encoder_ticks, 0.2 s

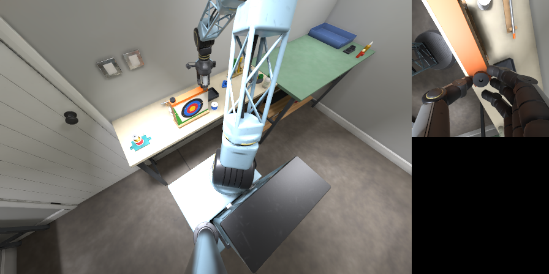R joints 45 23 23 111 -12 46 14, 600 -260 257, 3 -1 -100, 88 -48 3, 36, tips 0 -28 175, 30 22 176, 0 32 178, -30 14 174. Torso joints 679. Base. Camera -6 165 864, 40 -29 -87, -59 -81 0
2555,2313,2309,3314,1911,2573,2204,36,0,-28,175,30,22,176,0,32,178,-30,14,174,679,0,0,2048

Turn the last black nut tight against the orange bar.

2591,2321,2351,3309,1893,2580,2030,49,0,-38,176,30,32,178,0,35,178,-30,31,177,679,0,0,2048
